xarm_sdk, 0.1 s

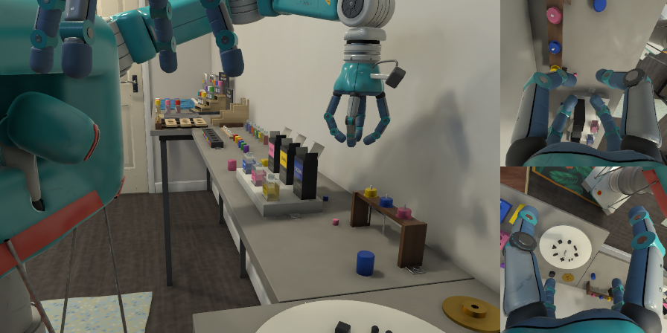R 296 -140 323, 0 0 -100, 0 100 0, 126, tips 0 -73 123, 72 0 123, 0 72 123, -72 0 123. L 503 276 197, -1 0 -100, -27 -96 0, 37, tips 0 29 121, 21 0 120, 0 -21 120, -21 0 120. Base. Camera 424 -423 321, -14 96 -25, 99 15 1
right.set_servo_cartesian([295.9, -140.3, 322.8, 180.0, -0.1, -180.0])
right.set_gripper_position(850)
right.move_thumb(0.0, -72.6, 123.2)
right.move_index(72.4, 0.0, 123.3)
right.move_middle(0.0, 72.4, 123.3)
right.move_ring(-72.4, 0.0, 123.3)
left.set_servo_cartesian([503.0, 275.9, 197.3, 179.8, 0.4, -15.5])
left.set_gripper_position(248)
left.move_thumb(0.0, 29.1, 121.5)
left.move_index(21.0, 0.0, 120.4)
left.move_middle(0.0, -21.0, 120.4)
left.move_ring(-21.0, 0.0, 120.4)
base.move(0.0, 0.0, 0.0)

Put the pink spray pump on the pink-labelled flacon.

right.set_servo_cartesian([295.8, -140.4, 322.8, 179.9, -0.1, -180.0])
left.set_servo_cartesian([534.3, 258.1, 178.8, 180.3, 0.2, -18.5])
left.set_gripper_position(291)
left.move_thumb(0.0, 30.1, 123.5)
left.move_index(30.0, 0.0, 123.4)
left.move_middle(0.0, -30.0, 123.4)
left.move_ring(-30.0, 0.0, 123.4)
